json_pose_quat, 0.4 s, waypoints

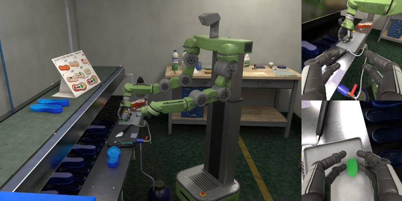R 596 -370 28, 32 35 -88, 74 -68 0, 22, tips 18 -19 146, 18 19 147, -18 22 147, -18 -21 147. L 562 -76 182, -9 -90 -44, -100 10 0, 55, tips 19 36 147, 18 -36 147, -18 -36 146, -18 36 147. Base. Camera 1277 1479 869, -42 -84 -33, -89 45 -1
{"right": {"position": [0.596, -0.370, 0.028], "rotation": [0.099, -0.889, -0.390, -0.221], "gripper": 0.022, "thumb": [0.018, -0.019, 0.146], "index": [0.018, 0.019, 0.147], "middle": [-0.018, 0.022, 0.147], "ring": [-0.018, -0.021, 0.147]}, "left": {"position": [0.562, -0.076, 0.182], "rotation": [0.393, 0.569, -0.628, 0.357], "gripper": 0.055, "thumb": [0.019, 0.036, 0.147], "index": [0.018, -0.036, 0.147], "middle": [-0.018, -0.036, 0.146], "ring": [-0.018, 0.036, 0.147]}, "base": [0.000, 0.000, 0.000]}

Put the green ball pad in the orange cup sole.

{"right": {"position": [0.596, -0.370, 0.048], "rotation": [0.102, -0.888, -0.390, -0.221], "gripper": 0.023, "thumb": [0.018, -0.020, 0.146], "middle": [-0.018, 0.017, 0.147], "ring": [-0.018, -0.017, 0.146]}, "left": {"position": [0.561, -0.075, 0.182], "rotation": [0.392, 0.570, -0.627, 0.357], "index": [0.018, -0.035, 0.147], "middle": [-0.018, -0.035, 0.146]}}
